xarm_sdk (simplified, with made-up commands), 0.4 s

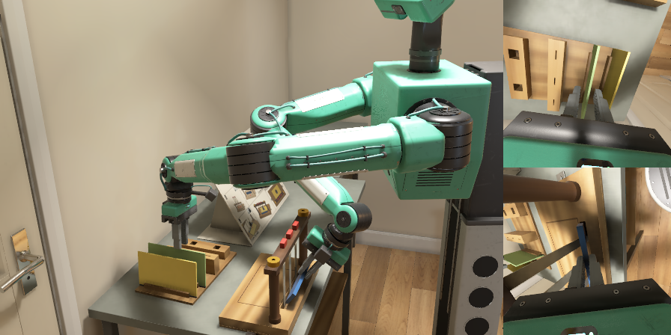R 353 126 76, 53 -18 -83, -79 25 -56, 9. L 687 53 127, 4 10 -99, 35 93 11, 24. Base. Camera 424 1290 802, 5 -94 -35, -100 -4 -3
right.set_servo_cartesian([352.7, 126.3, 75.9, -145.6, -0.5, -108.0])
right.set_gripper_position(66)
left.set_servo_cartesian([687.4, 53.0, 127.1, 173.9, 0.0, 159.5])
left.set_gripper_position(183)
base.move(0.0, 0.0, 0.0)

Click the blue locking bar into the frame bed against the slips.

right.set_servo_cartesian([358.3, 125.3, 65.8, -145.9, -0.8, -108.3])
right.set_gripper_position(65)
left.set_servo_cartesian([687.4, 52.9, 127.0, 173.9, 0.0, 159.5])
